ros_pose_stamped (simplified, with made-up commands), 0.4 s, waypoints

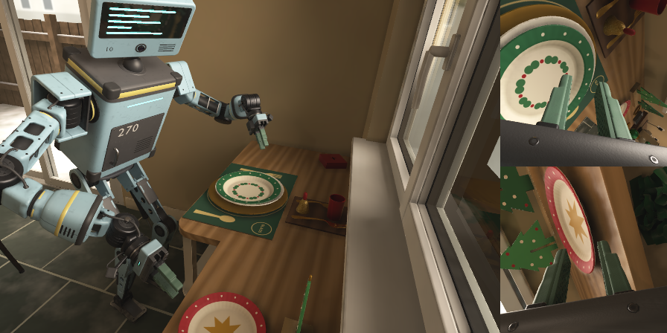R 647 -396 54, 89 -5 -45, -45 2 -89, 31. L 524 294 185, 58 -39 -71, 59 -40 70, 26. Base. Camera 1052 -787 670, -43 79 -44, 86 50 5
right_pose: {position: {x: 0.6474, y: -0.3957, z: 0.0544}, orientation: {x: -0.585, y: 0.618, z: -0.383, w: 0.359}}
right_gripper: {position: 0.0311}
left_pose: {position: {x: 0.5245, y: 0.2939, z: 0.1853}, orientation: {x: 0.817, y: 0.435, z: 0.180, w: 0.333}}
left_gripper: {position: 0.0263}
base: {forward: 0.0000, left: 0.0000, turn_left: 0.000}

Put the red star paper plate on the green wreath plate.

right_pose: {position: {x: 0.6871, y: -0.3937, z: 0.0321}, orientation: {x: -0.589, y: 0.618, z: -0.378, w: 0.359}}
left_pose: {position: {x: 0.5249, y: 0.2939, z: 0.1850}, orientation: {x: 0.817, y: 0.435, z: 0.180, w: 0.334}}
